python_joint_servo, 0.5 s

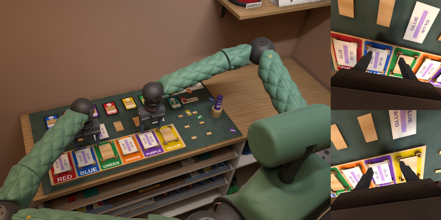R joints 100 29 -106 111 -86 77 -88, 686 0 69, 0 0 -100, -21 -98 0, 74. L joints 89 54 -93 109 -92 86 -138, 745 281 68, 0 0 -100, -22 -98 0, 74. Torso joints 570. Base. Camera -132 599 1163, 56 -46 -69, -58 -81 7
right.servo_j([1.747, 0.509, -1.848, 1.931, -1.497, 1.336, -1.535])
right.gripper.move(0.074)
left.servo_j([1.560, 0.951, -1.627, 1.897, -1.604, 1.507, -2.412])
left.gripper.move(0.074)
torso.move(0.570)
base.move(0.000, 0.000, 0.000)

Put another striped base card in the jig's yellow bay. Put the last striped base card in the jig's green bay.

right.servo_j([1.745, 0.596, -1.870, 1.805, -1.486, 1.339, -1.740])
left.servo_j([1.551, 0.753, -1.617, 1.716, -1.601, 1.508, -2.395])
torso.move(0.569)
base.move(0.000, 0.000, 0.001)
